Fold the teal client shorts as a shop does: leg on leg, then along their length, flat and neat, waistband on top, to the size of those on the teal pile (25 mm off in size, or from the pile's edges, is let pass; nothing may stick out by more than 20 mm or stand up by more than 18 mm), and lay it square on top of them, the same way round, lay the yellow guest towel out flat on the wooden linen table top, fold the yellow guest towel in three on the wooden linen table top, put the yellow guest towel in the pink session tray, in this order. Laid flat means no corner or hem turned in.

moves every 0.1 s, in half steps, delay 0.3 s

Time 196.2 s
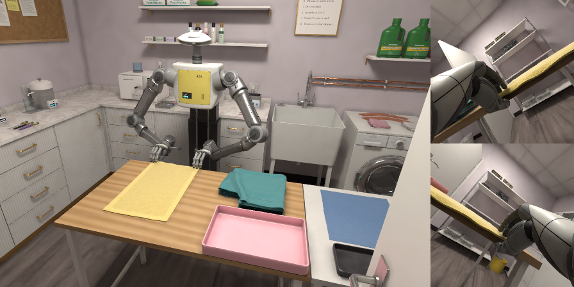C523 R417680605480560423485420441026t516532634i525578635m507571635r489569632e360649706 L478680590480561423515579559024t516467635i525425636m507429635r489431631e567637616

Ri500496500 Lt501484495i499508497m500505498
Ri500495500 Lt502481494i499508497
Rt501510498i500495499m500496499r500497500 Lt500491497i499504499m500503499
Rt502520494i499491497m500493498r500495500 Lt499499500i500503500m500501500r500501500
Rt500498500i500499500m500501500r500501500 Lt498503501i500501500
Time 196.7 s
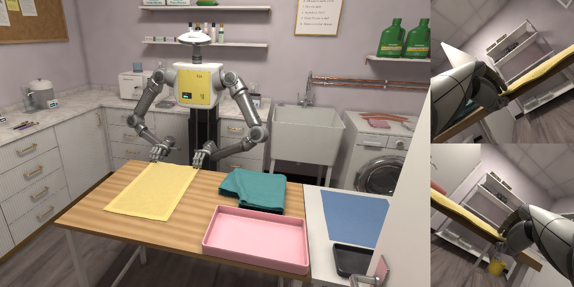C523 R417679604480559422485419443020t516533634i525571635m507569635r489569632e360649705 L477679589480559422515581557006t518455631i524433634m507433634r489433631e568638618

Rt498491502i500501501r500502500 Lt498506503i500500501m500499501r500502500
R500500502t498487503i501503501 Lt498504502m500500501
Rt499494502 Lt499503501
Rt500498500i500501500 Lr500502500
Rt500501500 Lt499502501
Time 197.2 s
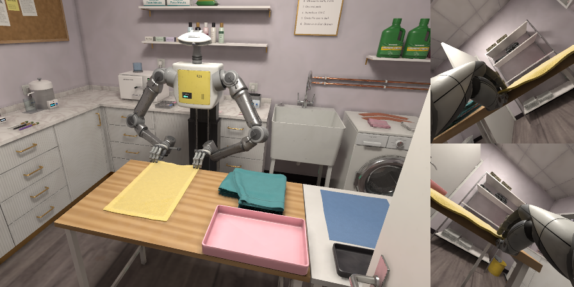C523 R417679604480559422485419443017t516535634i525568635m507569635r489569632e360649705 L477679589480559422515581557008t518457632i524432635m507433634r489435631e568638619

R500498500502500498500t501505500i500497500m500497500r500496500 L500498500502500500500t500494499i500504499m500503500
R500494500507500497500t501505500i500495500m500495500r500494500 L500494500506500499500t502481493i499511496m499507498
R500492500511500498500t501505500i500495500 L500492498511500496500t504468484i498519493m499511496
R500492500515500497500t501505500i500494500m500495500r500494500 L500492498515500497500t503470483i498520492m499511495r500501500
R500492498515500497500i500494500m500494500r500494500e492494497 L498494500515500497500t502477488i498517494m500508497
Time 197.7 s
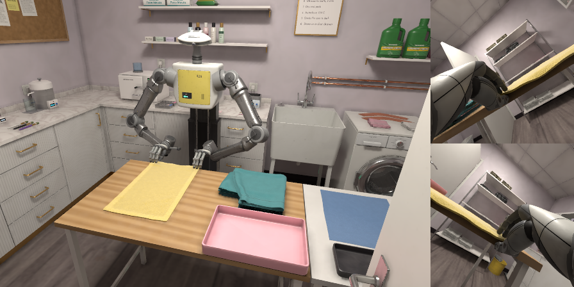C523 R416679604480561423485420441016t516535634i525567636m507567635r489566632e360649706 L477679588480560423515580559003t518453632i524434634m507435635r489437631e569638618

R500492498513500496500t501504500i500493500m500494500r500494500 L498494500513500496500t501482491i498514495m500505498r500502500
R498494498513500496500t501505500i499493499m500494499r500494500 L500494498513500496500t501483492i498514496
R500494500513500496500i499492499m500493499r500494500 L500494498515500497500t501481491i498515495m500505498r500502500
R500494500511500498500t501506500i499492499m499497499r500494499 L500494500513500496500t502480490m500506498
R500498500506500499500t501508499i500492498 Lt501481491
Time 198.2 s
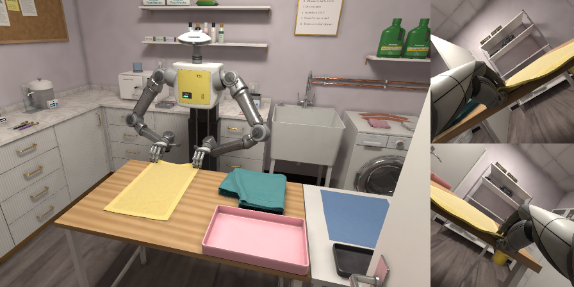C523 R416677604482569430483428433006t517539635i525562636m507562636r489558632e359648705 L477678588482569430517572567000t519450631i525435634m506439634r489438631e570636617

Rt501510497i499493497m499494498 Lt502480490i497515494r500501500
Rt503525490i496484494m500489496 Lt502479489i497516494m500506497
Rt505538481i494477490m499485493 Lt502478489i498517494m500507497
Rt506542477i493473487m499483492 Lt502477488
Rt506542477 Lt502475487i497518493
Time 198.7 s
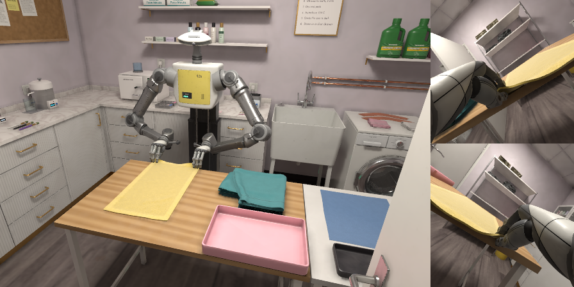C523 R417677604483574435482433428001t517543635i526558637m507561637r489551631e359648705 L477677588483574435519567572000t519451631i525435635m506439634r489440631e571634617

Rt506541477 Lt503474486i496519492m500508496
Rt506540477 Lt503473485r500501500
Rt506540477 Lt503472485i497520492m499509496
Rt505540478 Lt503472484i497521491m499509496
R500502502t505540478 L500496500t503471483
R500496502502500498500t505540478 L500492500t503470483i497522491m500509496
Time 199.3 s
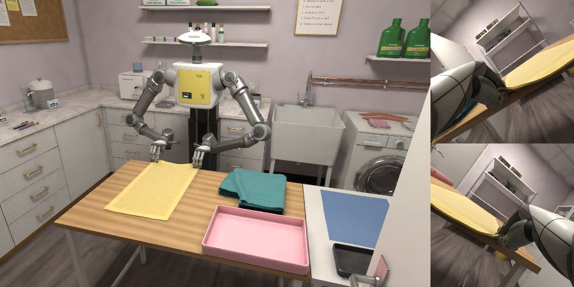C523 R416676604483574435482433428000t517544635i526557636m507559636r489551631e359648705 L477677588483574435519567572000t519450631i525435635m506440634r489441631e571634617

R500490500504500499500t505540478 L500486500502500500500t503470483
R500486500504500499500t505540478 L500482498504500499500t503470483m500509496
R500478498504500499500t505540478 L499476496504500499500t503470483m500510496r500501500e501486484
R499472496504500499500t505540478 L499470496504500499500t503470483
R498468491507500497500t505540478 L497468493507500497500t503470483
R498464489509500498500t505540478e494496479 L498464489511500498500t503470483i493521491r500501500
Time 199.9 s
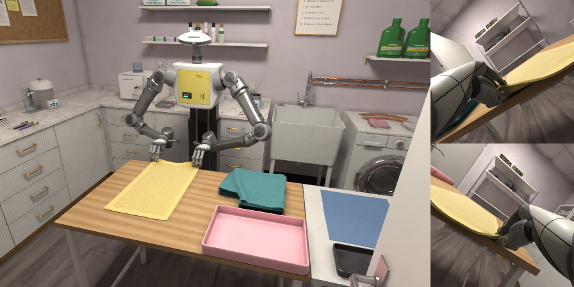C523 R416674603484576437481435426000t518545635i527557636m507558636r489551631e358648705 L477674587484576437519565574000t519449631i529437635m506440634r489442631e572632615

R497460485513500496500t505540478e493496470 L497460485513500496500t503470482
R494456479515502497500t505540478e495494462 L494458479515500495500t504470482m500511495
R493454474517502495500t505540478e496494455 L493456474517500495500t504470482i494522490
R491456470519500495500t505540478 L491456470517500495500t504470482
R492458468519500495500t505540478 L492458468519500495500t504470482i496523490
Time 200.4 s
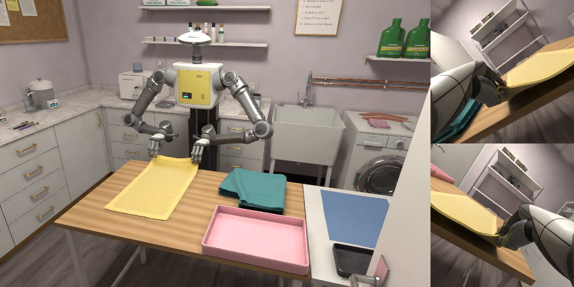C523 R416665600486582445479443420000t518545635i527557636m507558636r489551631e357646699 L476665584486583445521556580000t519449632i527437635m506440634r489443631e573627610

R492460466519500495500t505540478 L492458466519500495500t503470482e495458462
R490462464521500496500t505540478 L490462464519500495500t503470482i499525489e493454462
R489464459521500496500t505540478 L489464459520500493500t503470483i495523490
R490466457521500494500t505540478 L490466457521500494500t503471482r500501500
R490470457521502494500t505540478 L488470457521500494500t503471482
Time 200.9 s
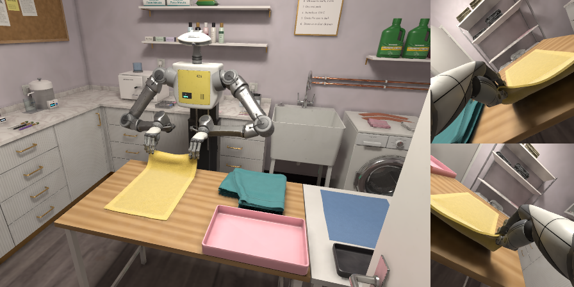C523 R413655591490592461477460411000t518545635i527557636m507558636r489551631e356644684 L474655575490591461523540588000t519448631i528437635m506441634r489443631e572617601

R488476455521502496500t505540477e498472433 L488476455521500494500t503471482
R488482453521500496500t505540477e498470436 L488482453521500494500t503471483
R487486451521500494500t505540477e499470441 L488486453521500494500t503471483
R487488451521500494500t505540478 L487488451521500494500t503471483
R485490450521500494500t505540478 L487490449521500494500t503471482e479458472
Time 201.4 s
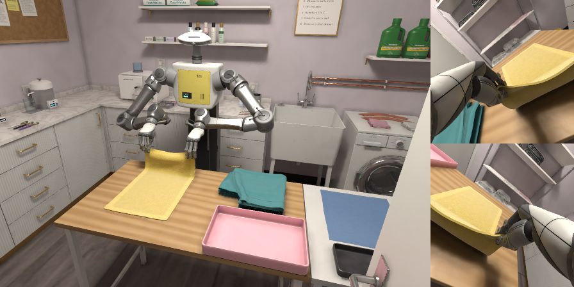C523 R411649580494598480476479405000t518545634i527557636m507558636r489551631e356637667 L471649564495598480525520595000t519448631i527437636m507441634r489444631e569606593

R487494451521500494500t505540478 L487494451521500496500t503471482e476464475
R487498451521500494500t505540478 L487498451521498496500t503471482e474468477
R487502451521500494500t505540478 L487502451521500494500t503471482e469478480
R486510453519500495500t505540478 L488508453521500494500t503471482e467482482
R488516455519500495500t505540478 L488518455519500495500t503471482e464488483
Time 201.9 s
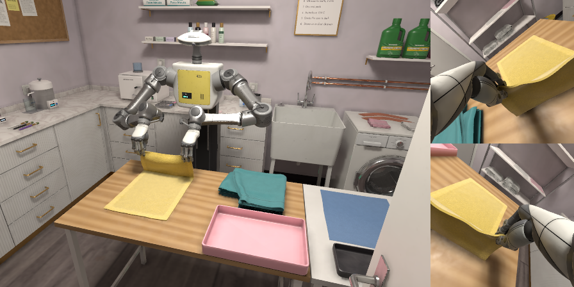C523 R408647568500600499475499403000t518545634i527557637m507558636r489551631e357631655 L468648552500600499525501597000t519448631i527437636m507441634r489444631e565598587

R488522455520500493500t505540478 L488522455519500495500t503471482
R488524457520500493500t505540478 L488524457519500495500t503471482
R489526459517500495500t505540478 L489524459519500495500t503471482
R490530464517500495500t505539478 L491530462519500495500t503471482
R490532466517502495500t505539478 L492532464517500495500t503471482
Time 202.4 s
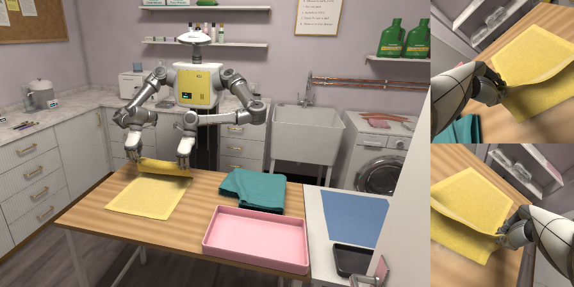C523 R405652556505598519476520405000t518545634i527557637m507558636r489551631e361624643 L465652540505598519525481595000t519448631i527437636m507441634r489444631e556593583

R492534468517502497500t505539478 L492536468517500495500t503471482
R491536472517500497500t505539478 L491536472515500495500t503471483
R494536477515500497500t505539478 L492534476513500496500t503471483
R495530481511500496500t505539478 L495530483511500496500t503471482
R496526487509500498500t505539478 L498526487511498496500t503471482
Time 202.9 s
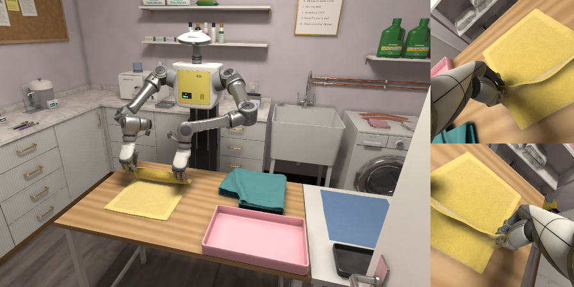C523 R403661547509593536477537410000t518545634i527557637m507558636r489551631e368619634 L463661531509593536524463590000t519448631i527437636m507441634r489444631e544594580

R496522491508500499500t505539478 L498524489509498498500t503471482
R498520491506500499500t505539478 L497520493506500499500t503471482
R499516494504500499500t505539478 L499516496504500499500t503471482
R500512498504500499500t505539478 L500512498504500499500t503471482
R500508500t505539478 L500508498t503471482
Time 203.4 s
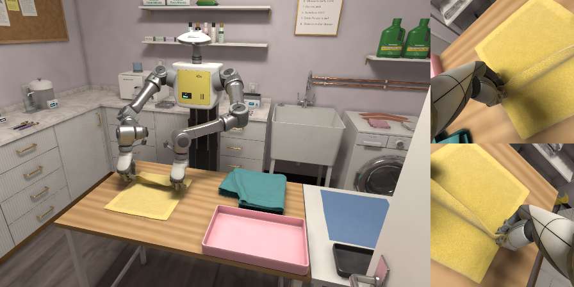C523 R401669542512588546478547415000t518545634i527557637m507558636r489551631e375616627 L462669526512588546522453585000t519448631i527437636m507441634r489444631e533596579

Rt505539478 Lt503471482
Rt505539478 Lt503471482
Rt505539478 Lt503471482
Rt505539478 Lt503471482
Rt505539478 Lt503471482
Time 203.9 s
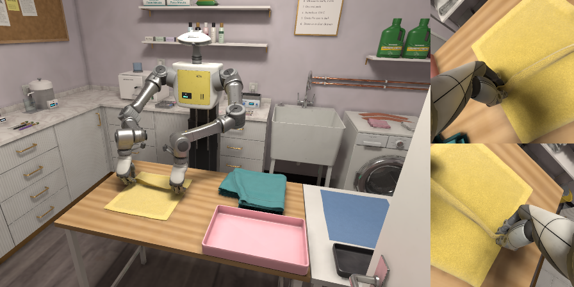C523 R401671541512587548478550416000t518545634i527557637m507558636r489551631e378615625 L462671525512587548522450584000t519448631i527437636m507441634r489444631e530597579

Rt505539478 Lt503471482
Rt505539478 Lt503471482
Rt505539478 Lt503471482
Rt505539478 Lt503471482
Rt505539478r500501500 Lt503471483
R500500502494500501500t503529485i495482491m499493495r500505501 L502500502494500501500t501481489i496516493m500506497r500496500
R500502502487500504500t500505496i498502499m499505499r500512501 L502500502487500502500t498503499i497502498m500495500r500490500
R501502504480500507500t497485500i497515500m499513500r500516501 L501500504479500504500t496522503i498491500m500487501r500485500
R501500504474500507500t497481500i494517500m500515500r500519501 L501500504474500507500t495526503i498490500m500485501r500490500e536508505
R502500502470500507500t496478501i496516498m500513500r500512500 L502500502472500509500t495527503i499491500m500484502r500491500
R500500500468500506500t498491500i499507499m500505500r500507499 L502500500470500509500t498511501i500496500m500495501
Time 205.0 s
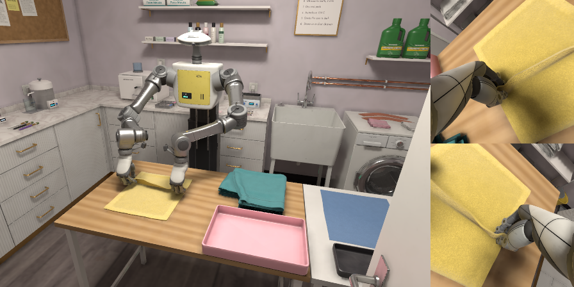C523 R401672541510591541477542412001t518545633i528562636m506563635r489562632e376618628 L462672525511591540522458588000t519451631i526433636m506439633r489435631e534598580

R500500498468500508500t500498500i500502500 L500502500468500508500t500502500
R498500498468500508500i501498501e484522532 L498502498468500508500t500497500i500501500m500502500
R498500498470500509500 L499500496470500509500i500501500
R499500496472500507500i500499500 L499498496472500509500
R499498494475500505500 L497498493474500507500
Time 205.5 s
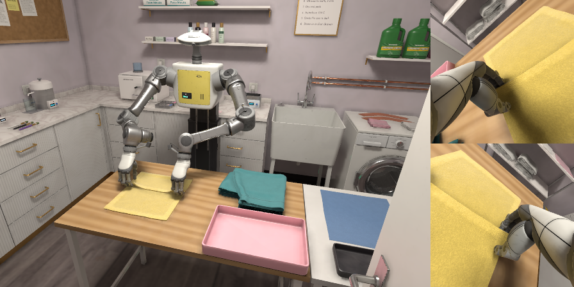C523 R401673539503599514475514404032t515527634i525575635m506574635r489574631e370626639 L461673523504599514525486596032t515474634i525425635m506425636r489426631e544603583

R498498491477500506500 L496498491476500508500
R494498487479500506500 L496500487479500506500
R495498483481500505500 L495498483480500507500
R495496481481500505500 L495498481483500505500
R493498480483500505500t500501500 L495496481485500503500
